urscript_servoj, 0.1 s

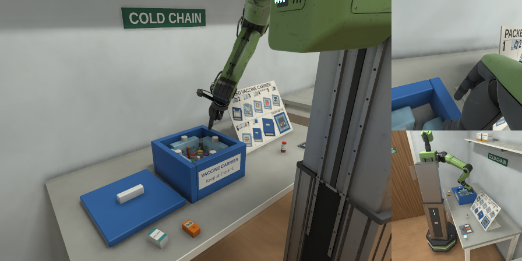R joints -65 57 120 -83 171, 80 -491 178, 19 -19 -96, -49 -87 7, 21, tips 15 22 124, 15 72 126, 6 43 74, -10 40 66. Torso joints 927. Base. Camera 428 387 548, -28 -88 -39, -95 32 -4
servoj([-1.1358, 0.9932, 2.0914, -1.4484, 2.9862])
rq_move(200)
set_thumb([0.015, 0.022, 0.124])
set_index([0.015, 0.072, 0.126])
set_middle([0.006, 0.043, 0.074])
set_ring([-0.010, 0.040, 0.066])
set_torso([0.927])
set_base([0.000, 0.000, 0.0000])

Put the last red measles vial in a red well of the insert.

servoj([-1.1358, 0.9916, 2.0912, -1.4492, 2.9844])
set_index([0.015, 0.071, 0.126])
set_middle([0.006, 0.044, 0.074])
set_ring([-0.010, 0.041, 0.065])
set_base([0.000, 0.000, -0.0082])
